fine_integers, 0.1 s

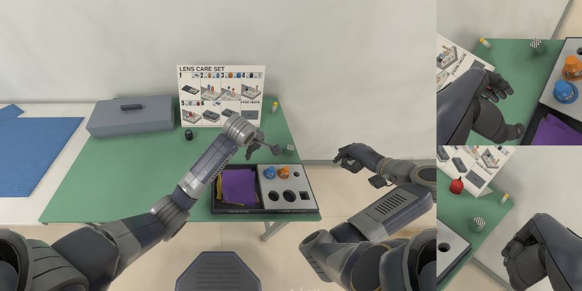R 447 -435 977, 30 15 -94, 93 19 33, 0, tips 22 44 81, 17 48 125, 6 43 75, -10 40 66, -22 38 60. L 494 -133 973, 0 0 -100, -82 58 0, 52, tips 15 -14 125, 21 -80 126, 4 -81 126, -12 -81 122, -28 -83 109. Base. Head 0 52. Camera 109 -2 1498, 62 0 -78, 0 -100 0
44656,-43533,97657,18613,23076,4677,0,2151,4424,8057,1709,4833,12467,633,4350,7459,-988,4031,6649,-2188,3827,6012,49439,-13343,97302,14432,-27896,37,5186,1462,-1352,12465,2147,-8012,12582,432,-8064,12576,-1231,-8077,12180,-2798,-8291,10896,0,0,0,1,9003

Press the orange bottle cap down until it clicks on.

44749,-41516,97471,18618,23085,4679,0,2147,4434,8064,1674,4828,12499,618,4312,7510,-964,4018,6725,-2176,3833,6082,51096,-9467,97221,15156,-27514,-50,5420,1464,-1169,12465,2147,-8202,12582,397,-8205,12576,-1230,-8260,12181,-2797,-8480,10896,1,-5,-5,17,8982
